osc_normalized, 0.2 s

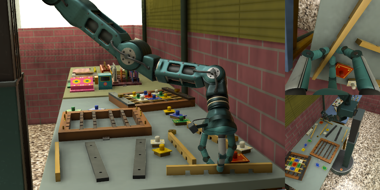R 501 -366 26, 0 0 -100, 17 99 0, 22, tips 0 -19 153, 17 10 152, -16 9 153. Base. Camera 114 -1408 438, 16 97 -19, 99 -17 -3

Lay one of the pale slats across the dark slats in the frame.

[-0.001, -0.001, -0.005, 0.000, 0.000, 0.000, 0.74, 0.000, 0.000, 0.000, -0.014, -0.012, 0.001, 0.022, -0.010, 0.000, 0.000, 0.000, 0.000]
